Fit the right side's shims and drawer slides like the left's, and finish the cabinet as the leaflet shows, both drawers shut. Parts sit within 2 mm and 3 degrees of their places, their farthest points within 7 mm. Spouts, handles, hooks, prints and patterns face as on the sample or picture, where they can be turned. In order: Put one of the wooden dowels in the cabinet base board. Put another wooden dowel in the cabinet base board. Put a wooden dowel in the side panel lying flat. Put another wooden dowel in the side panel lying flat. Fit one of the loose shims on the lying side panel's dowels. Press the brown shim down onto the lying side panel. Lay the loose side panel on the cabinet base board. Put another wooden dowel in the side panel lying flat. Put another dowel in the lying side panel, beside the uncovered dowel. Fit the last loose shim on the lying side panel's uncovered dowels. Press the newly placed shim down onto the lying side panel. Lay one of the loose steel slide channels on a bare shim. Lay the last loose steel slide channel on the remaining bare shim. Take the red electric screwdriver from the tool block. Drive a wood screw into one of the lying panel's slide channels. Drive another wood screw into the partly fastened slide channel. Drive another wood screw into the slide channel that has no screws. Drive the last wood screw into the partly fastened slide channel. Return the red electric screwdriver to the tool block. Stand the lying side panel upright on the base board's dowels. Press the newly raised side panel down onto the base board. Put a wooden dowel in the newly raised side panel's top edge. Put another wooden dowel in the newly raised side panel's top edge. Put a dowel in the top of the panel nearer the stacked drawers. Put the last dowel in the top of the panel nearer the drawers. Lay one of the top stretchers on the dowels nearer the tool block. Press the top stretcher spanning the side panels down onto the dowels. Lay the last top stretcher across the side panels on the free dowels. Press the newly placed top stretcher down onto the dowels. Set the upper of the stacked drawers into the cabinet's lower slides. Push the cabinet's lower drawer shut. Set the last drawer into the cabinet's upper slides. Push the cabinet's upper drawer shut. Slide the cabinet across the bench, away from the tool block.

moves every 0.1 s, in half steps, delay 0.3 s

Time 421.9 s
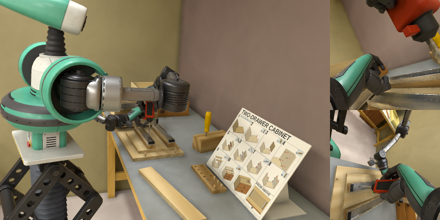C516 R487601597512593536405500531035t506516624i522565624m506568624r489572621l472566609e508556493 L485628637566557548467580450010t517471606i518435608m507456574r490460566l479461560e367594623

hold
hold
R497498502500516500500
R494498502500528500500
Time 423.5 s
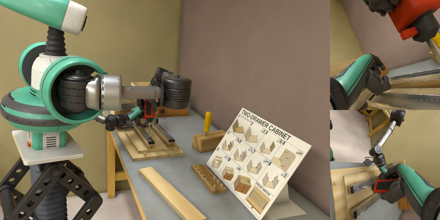C516 R486602597521593531417501556035t506516624i521565624m505568624r489572621l471566609e509552490 L485628637566557548467580450010t517471606i518435608m507456574r490460566l479461560e367594623

hold
R497498502500516500500e500480500
R495498504500528500500
R494498502500522500500
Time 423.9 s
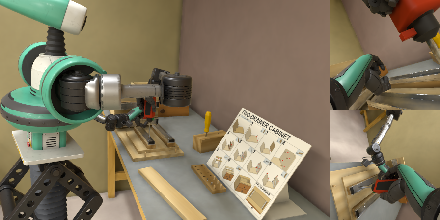C516 R486602597522592531418501557035t506516624i521565624m505568624r489572621l471566609e509551489 L485628637566557548467580450010t517471606i518435608m507456574r490460566l479461560e367594623

hold
hold
hold
R500498503500516500500
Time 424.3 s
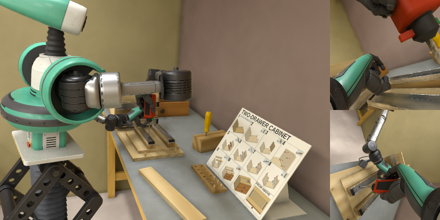C516 R485602598526592528426501568035t506516624i521565624m505568624r488572621l471566609e509547489 L485628637566557548467580450010t517471606i518435608m507456574r490460566l479461560e367594623

R498498504500528500500e495466506
R495498504500522500500
hold
hold
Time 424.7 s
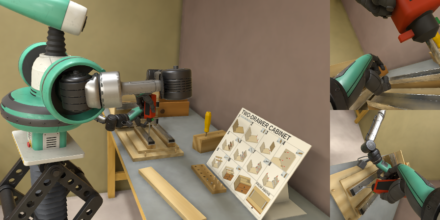C516 R485601598529592524435501576035t506516624i521565624m505568624r488572621l471566609e509544490 L485628637566557548467580450010t517471606i518435608m507456574r490460566l479461560e367594623

hold
R500498503500516500500
R498500504500528500500
R497498502502522499500
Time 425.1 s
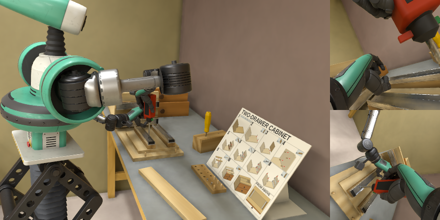C516 R485601598530592524436501577035t506516624i521565624m505568624r488572621l471566609e508542490 L485628637566557548467580450010t517471606i518435608m507456574r490460566l479461560e367594623

hold
R500498500
R500498500500500500500
R500498500
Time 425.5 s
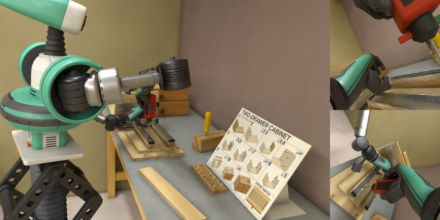C516 R485601599533592520448501585035t506516624i521565624m505568624r488572621l471566609e508539492 L485628637566557548467580450010t517471606i518435608m507456574r490460566l479461560e367594623

R500496500i499477491l502498500
R500494500
hold
hold
hold
